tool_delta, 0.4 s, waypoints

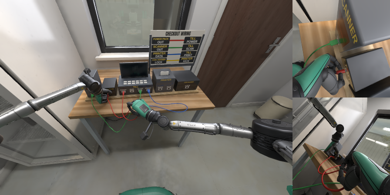R -87 430 367, -56 67 48, -51 -74 43, 0, tips 17 38 107, 19 51 109, 7 45 64, -10 43 56, -22 42 51. L -240 444 502, 53 60 60, 71 -70 8, 0, tips 15 -37 104, 19 -56 108, 7 -45 63, -10 -43 56, -22 -42 51. Base. Head -6 34. Camera 1283, 1 68 74, 100 -1 0

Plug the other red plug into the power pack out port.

R499500501500500500500t501506497i501495497m500500500r500500500l501500500 L506506503502500495501t505482490i504519487m500501501r500500500l500500500 B500500500 E500500
